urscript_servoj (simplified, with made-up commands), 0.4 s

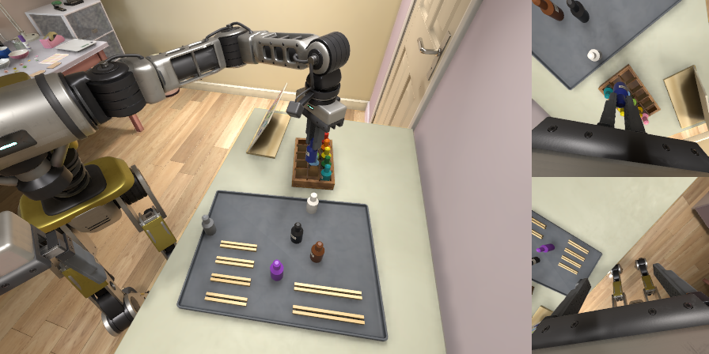R joints 115 11 -90 86 114 -97 76, 403 16 267, 0 0 -100, 0 -100 0, 110. L joints 90 94 -78 93 -89 102 -98, 326 546 163, -1 -1 -100, -99 11 1, 15. Torso joints 375. Base. Camera 623 184 560, -54 38 -75, 62 79 -4
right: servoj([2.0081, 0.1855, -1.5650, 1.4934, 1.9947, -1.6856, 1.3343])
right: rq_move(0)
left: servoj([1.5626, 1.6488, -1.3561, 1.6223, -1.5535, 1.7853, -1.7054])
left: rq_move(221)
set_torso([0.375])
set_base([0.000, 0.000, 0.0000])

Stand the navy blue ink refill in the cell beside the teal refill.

left: servoj([1.5367, 1.6371, -1.3692, 1.5661, -1.5768, 1.7420, -1.8814])
left: rq_move(254)
set_base([0.000, 0.000, -0.0002])
